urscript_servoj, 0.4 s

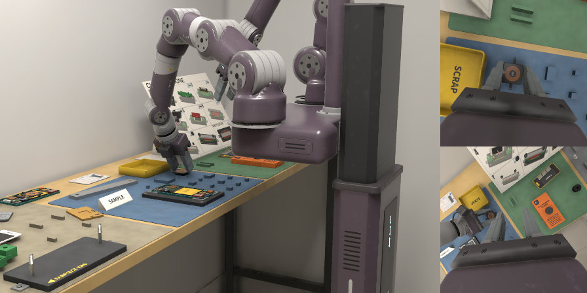R joints -1 -17 32 133 -80 13 -78, 370 -236 236, 48 -22 -85, -43 -91 -1, 39. L joints -26 63 4 90 77 31 43, 456 -125 26, -1 -56 -83, -100 2 0, 43. Torso joints 721. Base. Camera -515 1416 455, 47 -86 -20, -88 -48 0
servoj([-0.0132, -0.2906, 0.5580, 2.3222, -1.3958, 0.2296, -1.3551]) # right
rq_move(149) # right
servoj([-0.4453, 1.0938, 0.0656, 1.5759, 1.3500, 0.5456, 0.7546]) # left
rq_move(138) # left
set_torso([0.721])
set_base([0.000, 0.000, 0.0000])

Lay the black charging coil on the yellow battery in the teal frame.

servoj([-0.0143, -0.2919, 0.5584, 2.3228, -1.3957, 0.2302, -1.3543]) # right
servoj([-0.4205, 0.9728, 0.0944, 1.6923, 1.3698, 0.5498, 0.7045]) # left
rq_move(147) # left
